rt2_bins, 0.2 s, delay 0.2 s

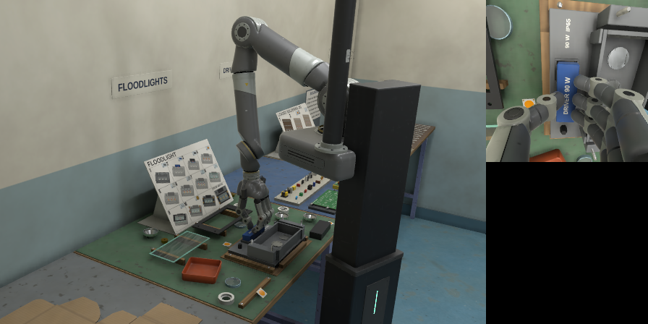R 312 117 83, -9 -5 -99, -91 -39 10, 11, tips 0 -15 176, 30 19 178, 0 18 178, -30 18 178. Base. Camera -931 1114 830, 76 -57 -31, -59 -81 4

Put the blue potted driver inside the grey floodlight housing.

0 127 127 127 132 120 128 255 128 128 128 128 128 128 128 128 128 128 128 128 128 128 128
